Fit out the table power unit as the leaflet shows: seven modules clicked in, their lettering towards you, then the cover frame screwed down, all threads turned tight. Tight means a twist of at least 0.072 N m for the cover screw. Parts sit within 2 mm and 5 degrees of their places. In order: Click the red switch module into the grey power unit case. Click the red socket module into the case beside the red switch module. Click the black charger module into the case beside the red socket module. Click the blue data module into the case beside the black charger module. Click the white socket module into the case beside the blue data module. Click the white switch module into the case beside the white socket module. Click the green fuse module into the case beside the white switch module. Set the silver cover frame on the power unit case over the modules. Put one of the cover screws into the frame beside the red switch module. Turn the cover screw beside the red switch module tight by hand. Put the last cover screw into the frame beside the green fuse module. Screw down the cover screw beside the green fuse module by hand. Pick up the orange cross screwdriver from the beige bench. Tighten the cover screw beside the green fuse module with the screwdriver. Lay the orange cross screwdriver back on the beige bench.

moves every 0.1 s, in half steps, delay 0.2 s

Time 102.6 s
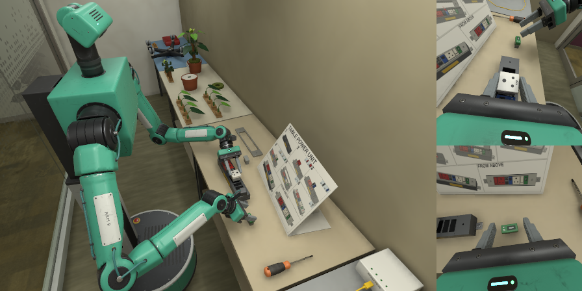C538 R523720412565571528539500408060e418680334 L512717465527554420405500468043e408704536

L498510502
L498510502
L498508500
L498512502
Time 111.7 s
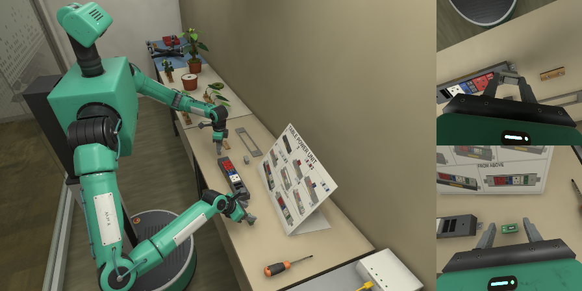C538 R523720412565571528539500408060e418680334 L495712502499600500532500595043e439675571

L547498392498566500500
L547498392498564500500e571466413
L545500396498560498500
L540502408498556498500
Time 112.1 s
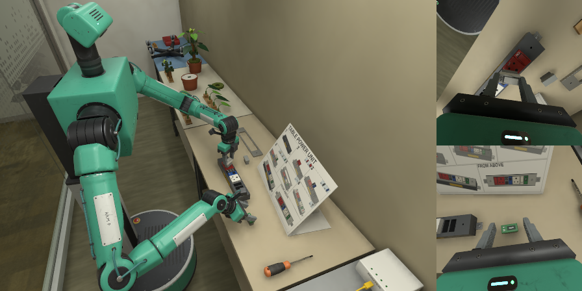C538 R523720412565571528539500408060e418680334 L506713478499600500575500567043e455669552

L527508432498542500500
L516514461498526500500
L506512485
L500504498498502498500
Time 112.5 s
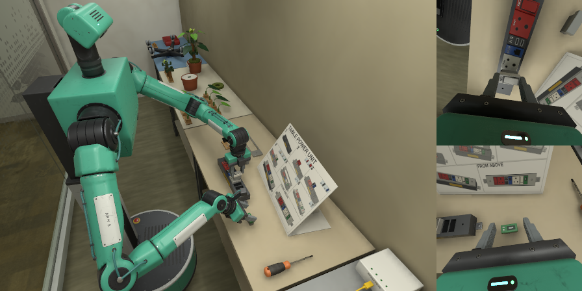C538 R523720411565571528539500408060e418680334 L514714460499600501594500535043e462664537

hold
hold
hold
hold
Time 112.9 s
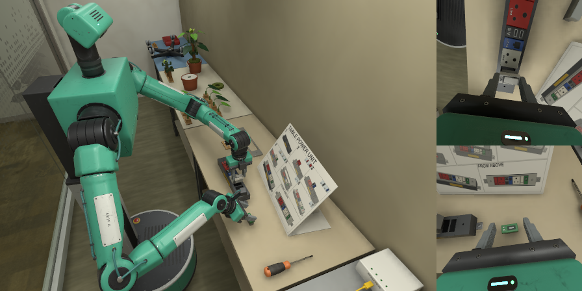C538 R523720412565571528539500408060e418680334 L514716459500600500595500533043e462665537

hold
L498496504
hold
L498498502
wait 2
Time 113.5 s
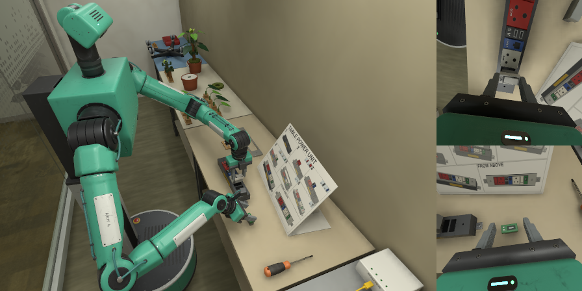C538 R523720412565571528539500408060e418680334 L514716459500600500594500533043e462665537

L496500502500502500500
L494502499498504500500
L492506499
L494508499
L496510500
L498510502
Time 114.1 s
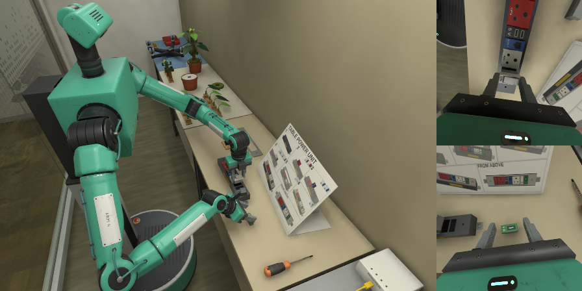C538 R523720412565571528539500408060e418680334 L513717459500600499595500531043e461665537

L498510502
L498508502
L498508502
L498508502
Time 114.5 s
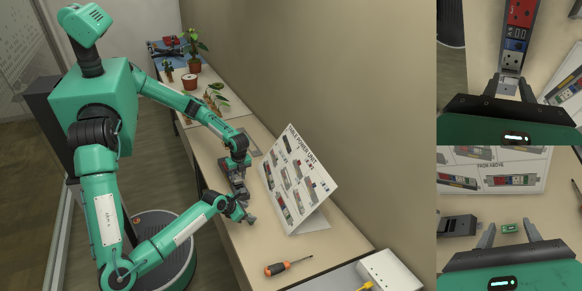C538 R523720412565571528539500408060e418680334 L513719459500600499595500531043e461666537

L496510500
L498510500
L498514500
L498518502
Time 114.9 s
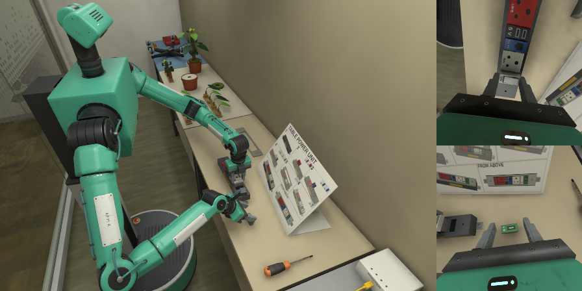C538 R523719412565571528539500408060e418680334 L513721459501600500595499531043e460667537

L498522502
L500500500500500500500
L500486500500500500500
hold
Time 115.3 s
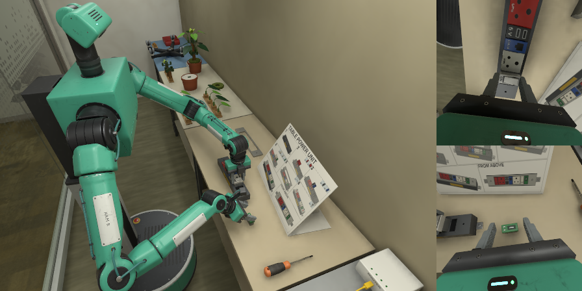C538 R523720412565571528539500408060e418681334 L513723459500600499595500531043e460667536

hold
hold
hold
L498498500
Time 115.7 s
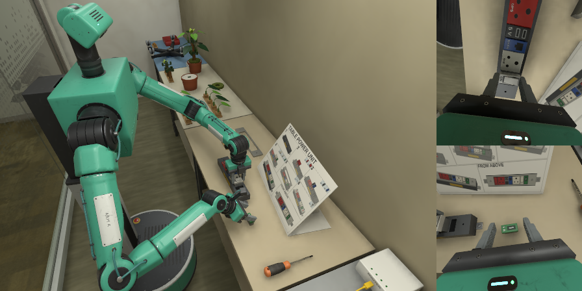C538 R523720412565571528539500408060e418680334 L513721459500600500595500531043e460667537

L498500500
L498502500498500502500
L498506500
L496506500500500500500
L496504500
L498504500
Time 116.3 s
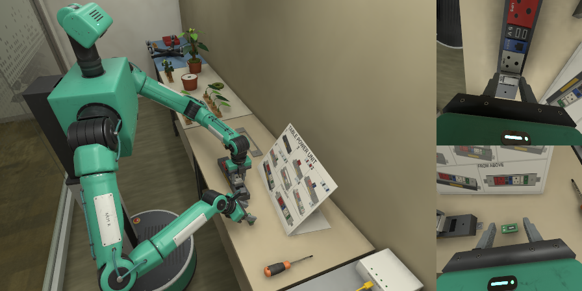C538 R523720412565571528539500408060e418680334 L513722459499600499595501531043e460667536

L498504500
hold
L498504500
hold
hold
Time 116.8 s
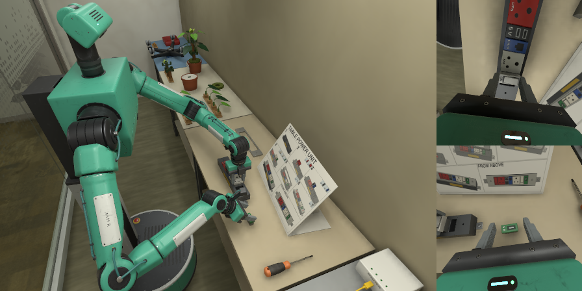C538 R523720412565571528539500408060e418680334 L513723459500600500595500531043e460667536

L496502500
L496502500
L496504500498502500500
L496504502
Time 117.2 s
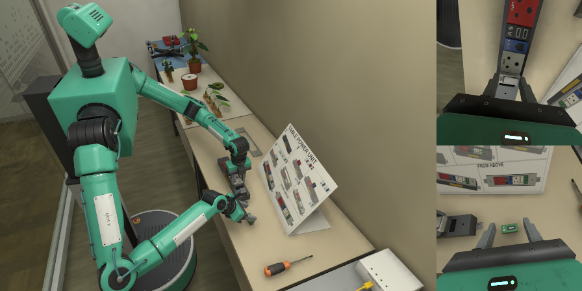C538 R523720412565571528539500408060e418680334 L513723459500600500595500531043e460668536

L496504502
L498506502500500498500
L498508502
L498508502
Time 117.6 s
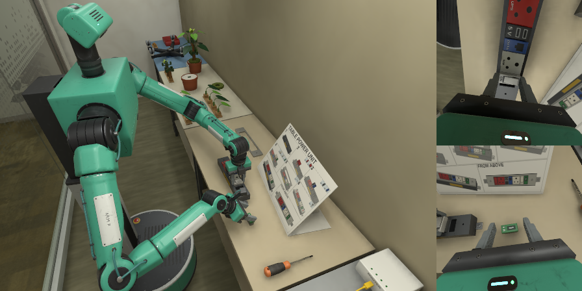C538 R523720412565571528539500408060e418680334 L513724459500600499595500531043e460668536

L498510502
L498512502
L498516502
L496516504
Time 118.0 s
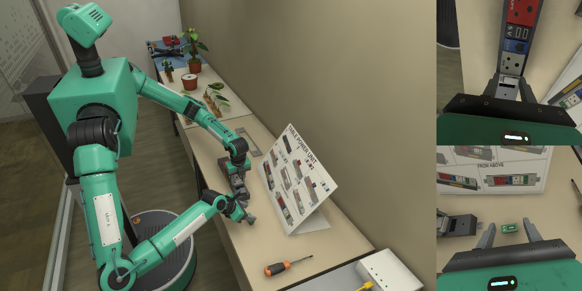C538 R523719412565571528539500408060e418680334 L513724459501600500595499531043e460668536

L496518504
hold
L496514504
L498516504500502500500
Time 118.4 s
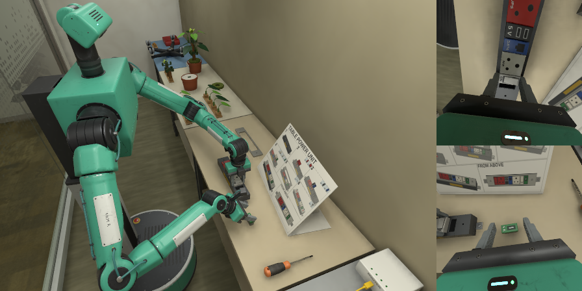C538 R523720411565571528539500408060e418680334 L513726459501600499595499531043e459669536

L498518504
L498520504500500500500
hold
L496520504500500500500
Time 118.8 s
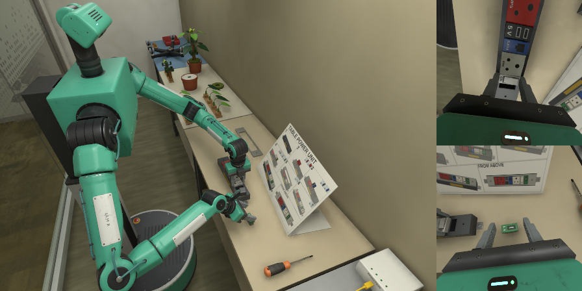C538 R523719412565570528539500408060e418680334 L513726459502600500595498530043e459668536

L495522506
L495522506500500500500
L500500502
hold
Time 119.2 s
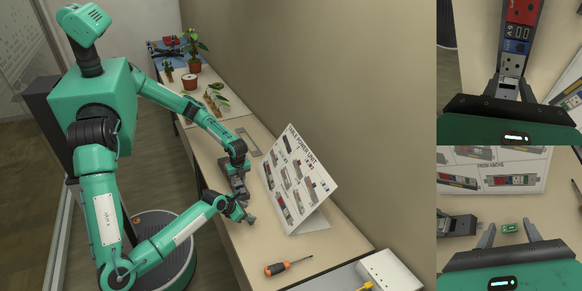C538 R523719412565571528539500408060e418680334 L513726459503600500595498530043e459669536

hold
hold
hold
L500500502500500500517
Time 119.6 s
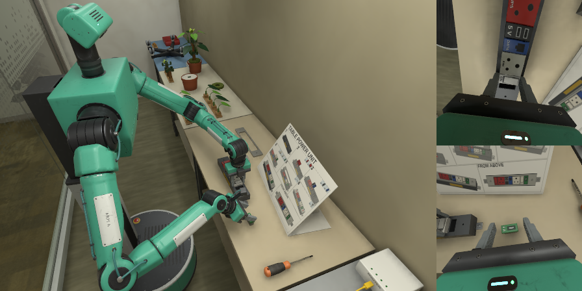C538 R523719412565571528539500408060e418680334 L513726459502600500595498530043e459669536

hold
hold
hold
L496494504
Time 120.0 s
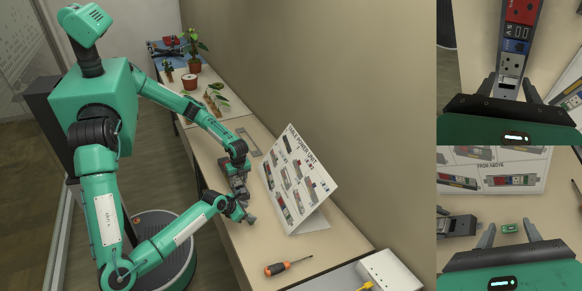C538 R523720411565571528539500408060e418680334 L514726459502600501595498530060e459668536

L497478510502494500500
L502464522504482500500
L505468549510460505500
L506480577517438510500
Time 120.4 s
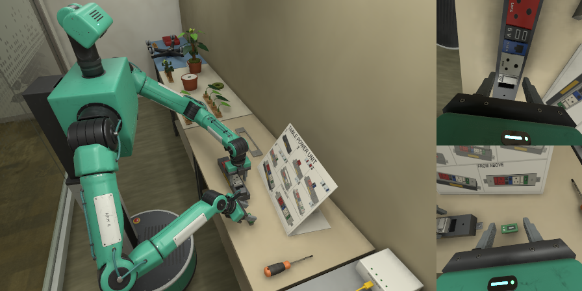C538 R523720411565571528539500408060e418680334 L514722461502600502593498536060e460668537

L507490591520426516500
L506496595518420520500
L506498595516418522500
L504498593514420524500e503486526
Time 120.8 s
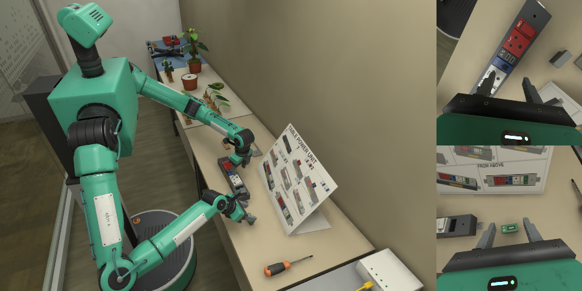C538 R523720412565571528539500408060e418680334 L516719479486598512562499579060e459668541

L505498589507420525500e512466543
L507496589503418524500e507472545
L509496587501418524500e496488538
L509496583497420526500
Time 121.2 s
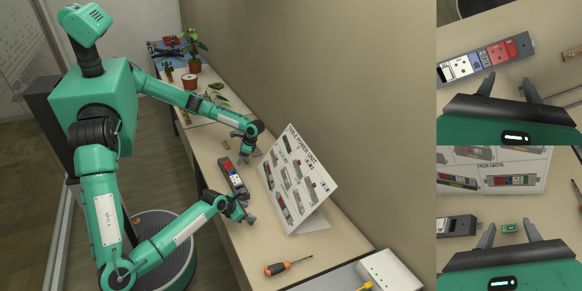C538 R523720412565571528539500408060e418680334 L518719499463593502504500600060e460663550

L510494581491420525500
L512496582488418523500
L516498582486418519500
L520496582484420516500
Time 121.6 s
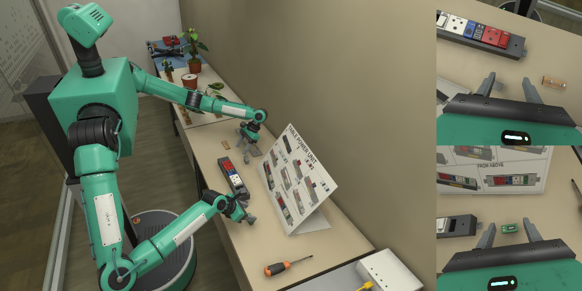C538 R523720412565571528539500408060e418680334 L521719517454584469444500583060e456664559

L522494583480420514500
L524494583477418512500
L524496583475418507500e442522554
L527498585476420503500
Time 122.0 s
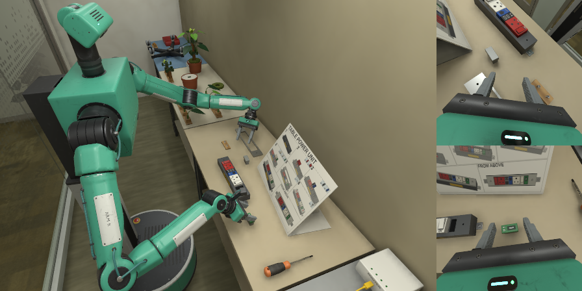C538 R523720412565571528539500408060e418680334 L527718535476572435406500535060e446668570

L528506583478422500500
L526518575480430496500e440542514
L515534550486456497500
L506542519494480497500
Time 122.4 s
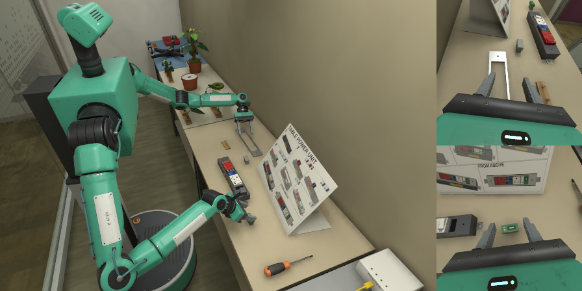C538 R523719412565571528539500408060e418680334 L533720553518558421403500477060e432675578

L502528500
hold
L498498498
hold
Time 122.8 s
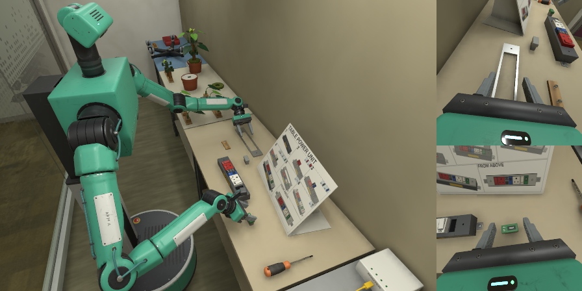C538 R523720412565571528539500408060e418680334 L534726556526556421405500469060e430678577

R498500500 L498498500
R500510502
R502520504
R501528506
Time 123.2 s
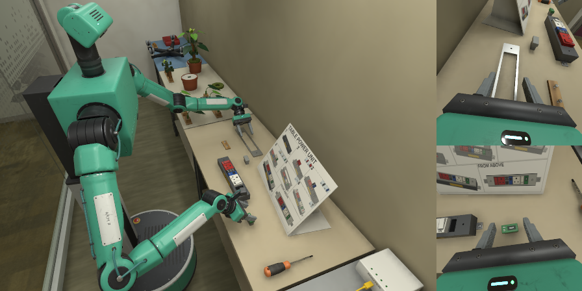C538 R523721412565571528539500408060e418681334 L534726556526556421405500469060e430678577

R501534506
R502532504
R500524502
hold
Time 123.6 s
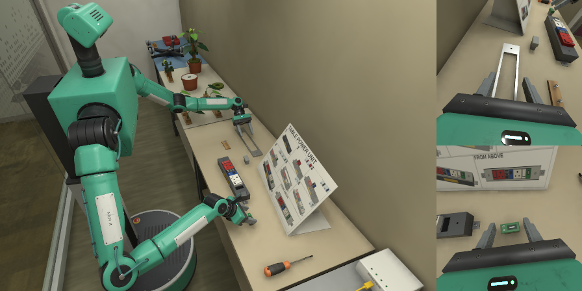C538 R524728413565571528539500408060e417684337 L534726556526556421405500469060e431678577

R498502500
hold
hold
R498498500500500500460
R498498500500500500460
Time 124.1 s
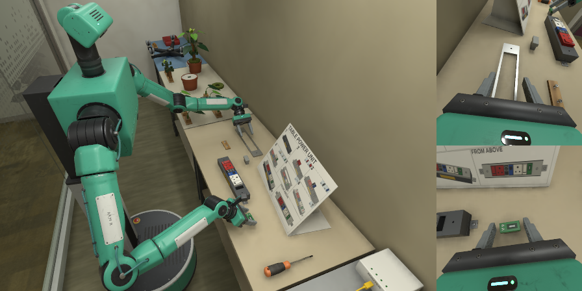C538 R524729413565571528539500408060e417684338 L534726556526556421405500469060e431678577

R498498500500500500460
R498498500500500500490
R498494500500500500490
R498478500500500500490
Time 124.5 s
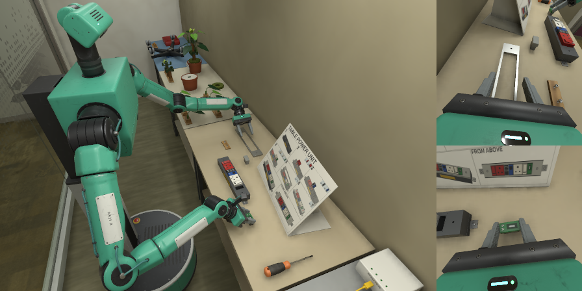C538 R524729413565571528539500408043e417684338 L534726556526556421405500469060e431678577

R498460500
R498434504500498500500
R497420512500490500500
R492432539500464500500
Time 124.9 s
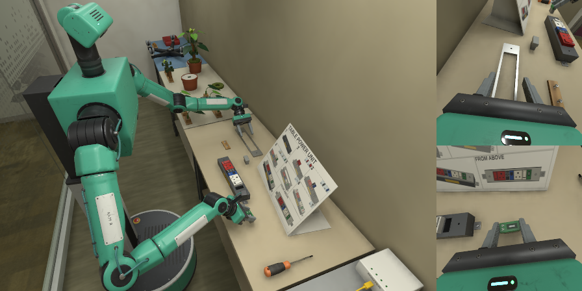C538 R524721414565571528540500408043e419682336 L534726556526556421405500469060e431678577

R487456567500438500500
R486480577500426500500
R482494579500422500500
R480498576500422500500
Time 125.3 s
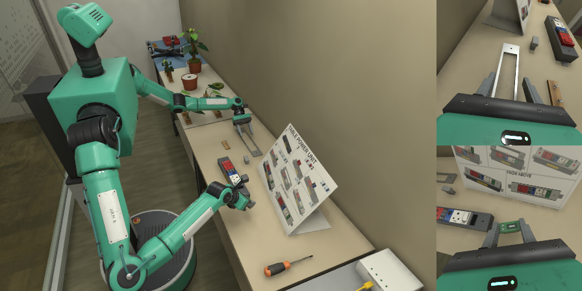C538 R522711426549571550572500431043e432671330 L534726556526556421405500469060e431678577

R480498576500422500500
R478498576502422500500
R478500574502422500500
R479502566500428500500
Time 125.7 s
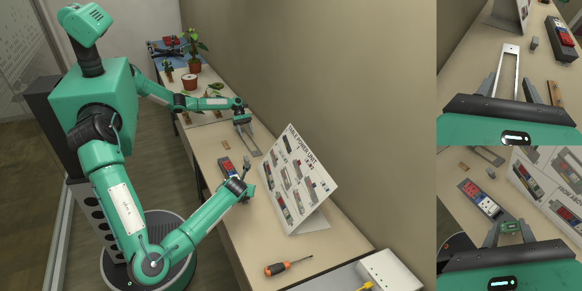C538 R518711442513571569598500482043e448668336 L534726556526556421405500469060e430678577

R482506556500436500500
R486518539500456500500
R490526521500474500500
R495516508
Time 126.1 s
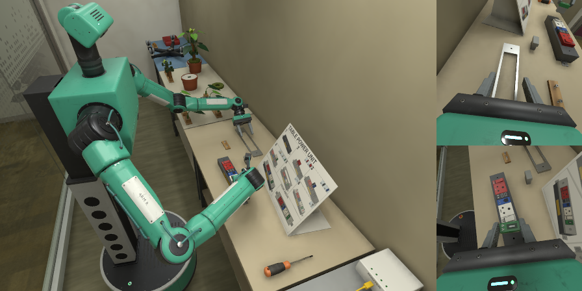C538 R514714455480571568596500528043e460670350 L534726556526556421405500469060e430678577

hold
R498500500
hold
hold
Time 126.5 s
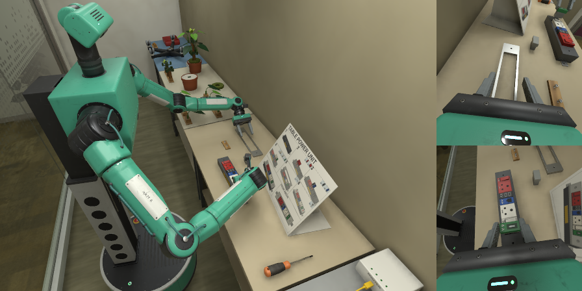C538 R514716456477571567595500533043e461671353 L534726556526556421405500469060e430678577

hold
R498498498
hold
hold
R498498498500498500500
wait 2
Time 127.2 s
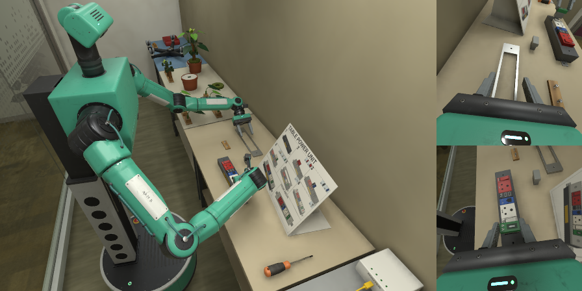C538 R514716456476571567594500533043e461671353 L534726556526556421405500469060e430678577

R498500502
R496504502
R494506501
R496508500
R498510500500498500500
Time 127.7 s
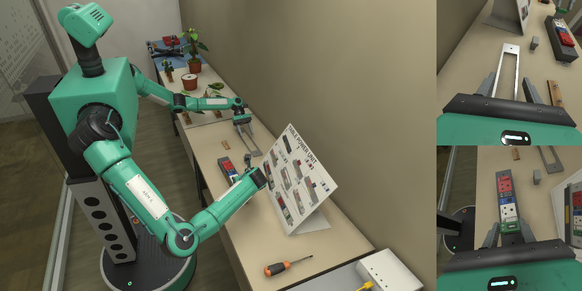C538 R514717456476571567594500533043e461671353 L534726556526556421405500469060e430678577

R498510500
R498508500
R498510498
R498510498
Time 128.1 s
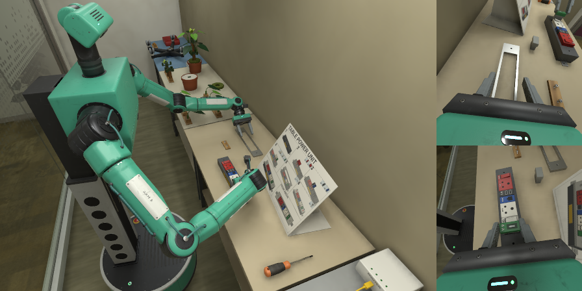C538 R513719456475571566594501534043e461672354 L534726556526556421405500469060e430678577

R498510500
R500510500
R498510498
R498510498
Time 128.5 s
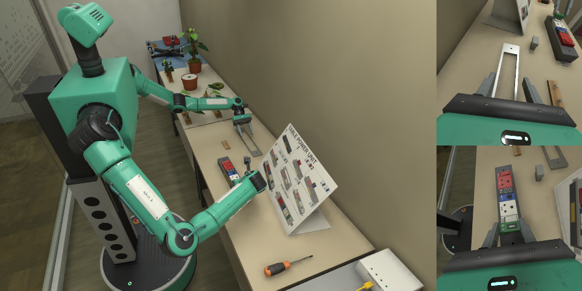C538 R513722456476571566594500534043e461673354 L534726556526556421405500469060e430678577

R498512498
R498514498
R498512498
R498514498
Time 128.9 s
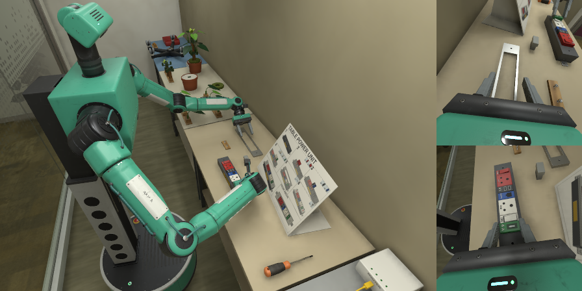C538 R514724456475570567594500534043e460674355 L534726556526556421405500469060e430678577

R498518498
R498520498
R498524498
R498520498
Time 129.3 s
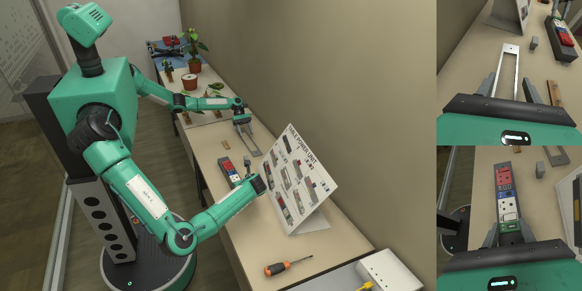C538 R513725456475570567594500534043e460674356 L534726556526556421405500469060e431678577

R498524498
R498500498
hold
R498500500500500500500
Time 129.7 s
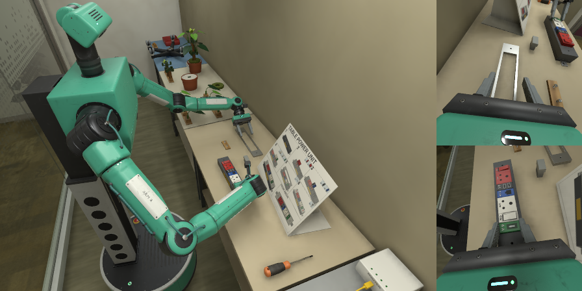C538 R514726456475570567594501534043e460674356 L534726556526556421405500469060e431677576

hold
hold
hold
R498500498500500498517
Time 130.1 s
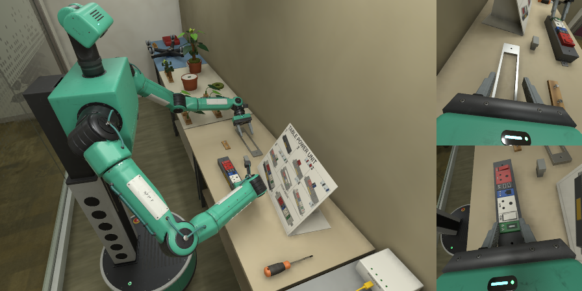C538 R514726456475570567594501534043e460674356 L534726556526556421405500469060e430678577

hold
hold
hold
R498486498500502500500
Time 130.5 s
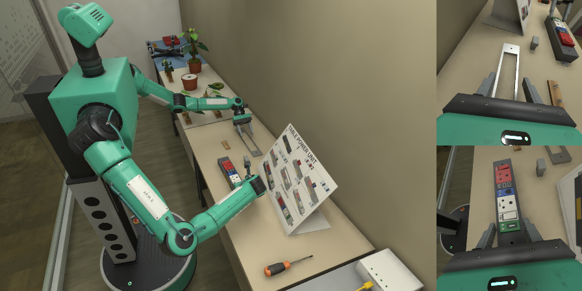C538 R514726456475570567594500534060e460674355 L534726556526556421405500469060e430678577

R499466492500504500500
R507456469502516500500
R519462430504534500500
R525476398506548501500
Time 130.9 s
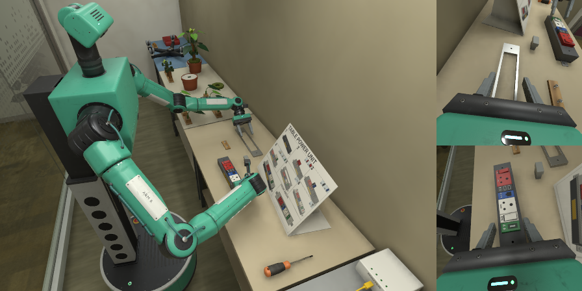C538 R514721453479570568596500529060e459672351 L534726556526556421405500469060e430678577

R529488380508556501500
R531496375508560499500
R535498375508560499500
R535496375508560499500
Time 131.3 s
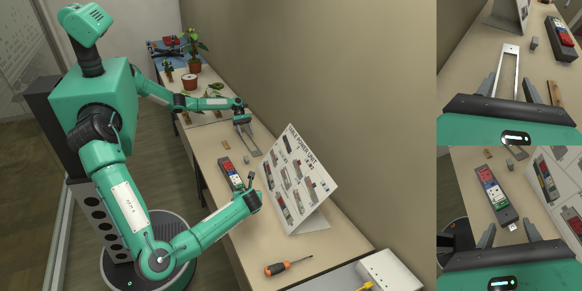C538 R521718428509567574599500488060e443665331 L534726556526556421405500469060e430678577

R533496373506560497500
R532496371507560495500
R532498369507560495500
R532498369504560496500
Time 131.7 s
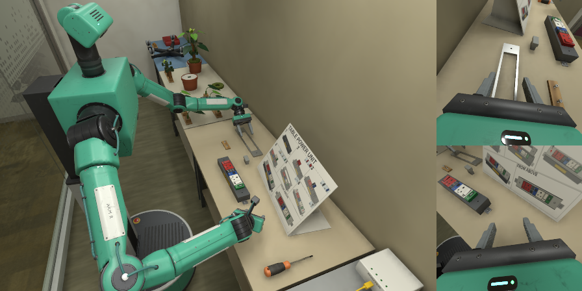C538 R528717400543562565584500445060e429655317 L534726556526556421405500469060e430678577

R532496369505560494500e460472476
R529500374505558494500e442528500
R524512382503554494500e431572521
R518528401500542496500
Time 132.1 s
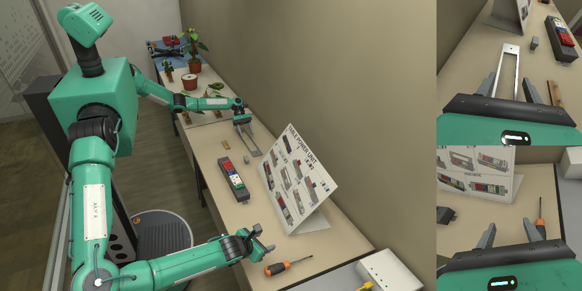C538 R536717372569558543552500415060e419650312 L534726556526556421405500469060e431677577

R508542443500524498500
R504538478498512498500
R500520496
hold
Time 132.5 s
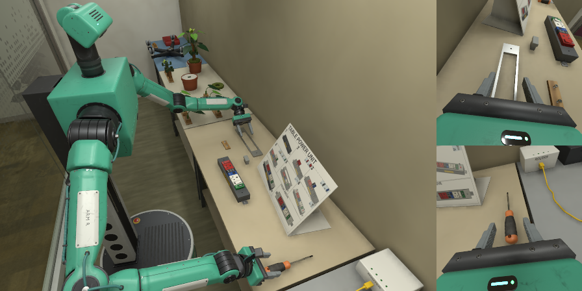C538 R538724357578556527533500406060e411662317 L534726556526556421405500469060e431677577

hold
hold
hold
L501506494500500500516
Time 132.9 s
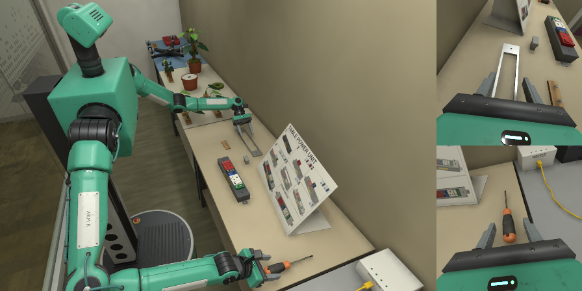C538 R538725357578556527533499405060e411663318 L534726556526556421405500469060e431678577

L503514488
L506524484
L508528485500502500500
L503526488
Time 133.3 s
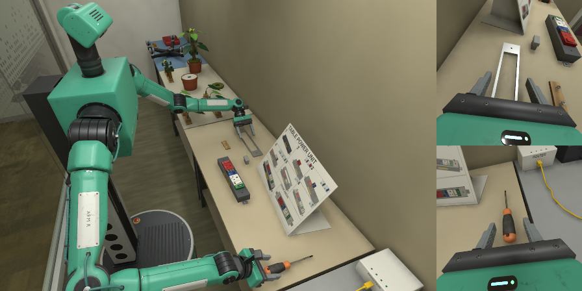C538 R538725357578556527533499405060e411663318 L535729554526556421405500469076e432678574

L500522496
L498512500
hold
hold
